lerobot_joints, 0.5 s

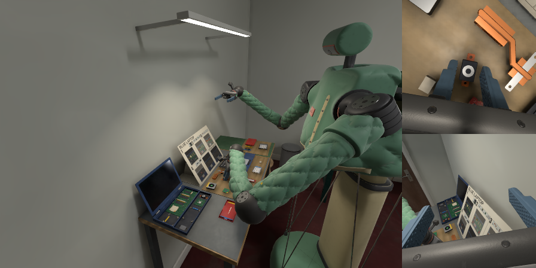R joints 0 49 26 124 -74 58 -34, 635 -442 474, 62 77 -14, 78 -63 2, 110. L joints 55 21 -90 110 -145 92 97, 607 -91 24, 33 4 -94, 13 -99 0, 34. Torso joints 799. Base. Camera 584 939 771, 15 -91 -38, -99 -14 -6
{"right_j1.pos": 0.1, "right_j2.pos": 49.3, "right_j3.pos": 25.5, "right_j4.pos": 123.9, "right_j5.pos": -73.9, "right_j6.pos": 58.5, "right_j7.pos": -34.3, "right_grip.pos": 100, "left_j1.pos": 55.3, "left_j2.pos": 21.0, "left_j3.pos": -90.2, "left_j4.pos": 110.2, "left_j5.pos": -144.6, "left_j6.pos": 91.6, "left_j7.pos": 96.9, "left_grip.pos": 31, "t1.pos": 798.6, "forward.pos": 0.0, "left.pos": 0.0, "turn_left.pos": 0.0}

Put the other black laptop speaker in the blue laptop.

{"right_j1.pos": 0.1, "right_j2.pos": 49.2, "right_j3.pos": 25.5, "right_j4.pos": 123.9, "right_j5.pos": -73.9, "right_j6.pos": 58.5, "right_j7.pos": -34.3, "right_grip.pos": 100, "left_j1.pos": 55.1, "left_j2.pos": 21.0, "left_j3.pos": -90.4, "left_j4.pos": 110.0, "left_j5.pos": -144.7, "left_j6.pos": 91.4, "left_j7.pos": 96.9, "left_grip.pos": 14, "t1.pos": 798.6, "forward.pos": 0.1, "left.pos": 0.0, "turn_left.pos": 0.0}
